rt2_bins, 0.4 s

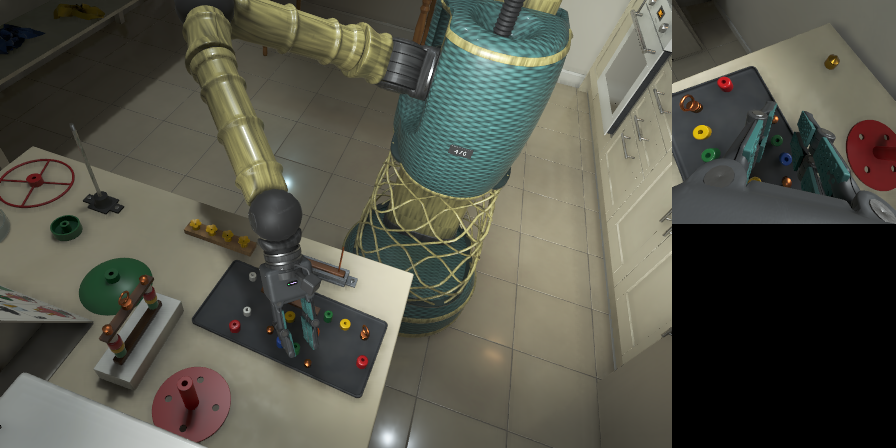R 829 -216 76, 44 38 -81, 66 -75 0, 31. Base. Camera 1188 -121 818, -65 -11 -75, -29 95 11

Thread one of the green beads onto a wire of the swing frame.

0 128 129 106 128 128 128 184 128 128 128
